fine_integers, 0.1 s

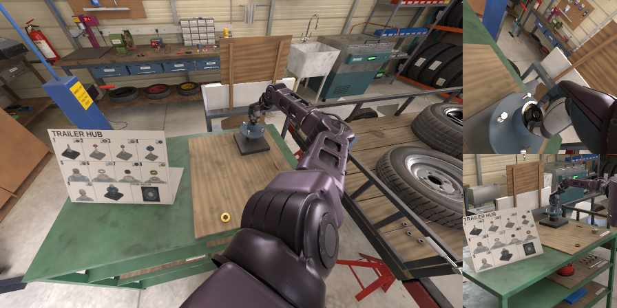R 350 -659 1027, 0 -1 -100, 89 -45 1, 18, tips 12 18 104, 13 61 105, 6 37 62, -8 34 55, -18 33 50. Base. Head -57 47. Camera 92 -70 1464, 37 -57 -73, -84 -55 0
35001,-65917,102670,26677,16412,-49,1773,1224,1830,10405,1300,6064,10536,564,3661,6245,-837,3379,5533,-1819,3333,4964,0,0,0,-9924,8170

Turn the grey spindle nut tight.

34980,-65964,102337,26697,16415,-61,1294,1225,2330,10505,1200,5464,10535,562,3661,6254,-839,3384,5594,-1761,3340,4911,-7,7,2,-9916,8171
